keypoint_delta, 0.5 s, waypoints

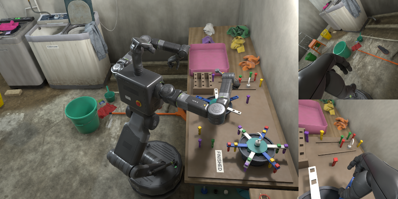R 431 1170 1361, -14 97 18, 78 0 63, 35, tips 15 12 124, 15 81 125, 6 44 74, -10 41 66, -21 39 60. L 71 1187 1717, -1 100 0, 81 1 -59, 33, tips 15 -23 124, 24 -71 125, 6 -71 125, -10 -40 66, -21 -39 60. Base. Camera 1352, -8 66 75, 99 12 0

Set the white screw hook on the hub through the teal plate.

R585528552508484579512484533t500506500i500494500m500500500r500499500l500501499 L498500501506499494499500500t500500500i500501500m500500500r500500499l500500499 B500500501
